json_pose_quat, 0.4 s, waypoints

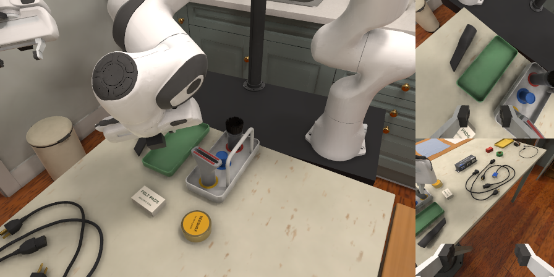R 477 -381 262, 59 51 -63, 62 -78 -6, 80. L 460 -2 145, -49 -22 -85, -57 82 11, 40. Camera 855 353 599, -63 -37 -69, -45 89 -6
{"right": {"position": [0.477, -0.381, 0.262], "rotation": [0.166, -0.857, -0.283, -0.398], "gripper": 0.080}, "left": {"position": [0.460, -0.002, 0.145], "rotation": [0.276, 0.302, -0.912, 0.031], "gripper": 0.040}}

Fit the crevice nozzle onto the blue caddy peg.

{"right": {"position": [0.477, -0.381, 0.261], "rotation": [0.167, -0.857, -0.284, -0.397]}, "left": {"position": [0.420, -0.125, 0.071], "rotation": [0.342, 0.077, -0.936, 0.028]}}
